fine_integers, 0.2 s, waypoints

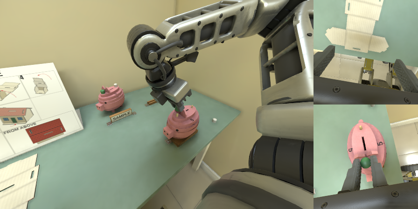R 303 -268 168, 2 -53 -85, -100 -4 0, 19. L 320 211 242, 0 0 -100, 0 -100 0, 110. Base. Head -35 35. Camera 112 -51 369, 67 -47 -57, -57 -82 0
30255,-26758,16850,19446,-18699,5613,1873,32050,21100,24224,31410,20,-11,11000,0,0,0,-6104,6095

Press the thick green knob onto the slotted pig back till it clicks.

30254,-26758,16100,19461,-18690,5602,41,32066,21090,24210,31408,20,-8,11000,-11,1,-2,-6086,6091
